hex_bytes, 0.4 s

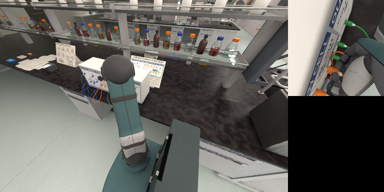R -200 566 669, -50 49 71, 47 85 -25, 0, tips 17 35 106, 19 56 108, 6 45 63. Base. Head -66 46. Camera 1559, 0 72 70, 100 0 0

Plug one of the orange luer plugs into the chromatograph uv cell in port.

84B7F282B800800800FE8800800800800800800800800800800800800800800
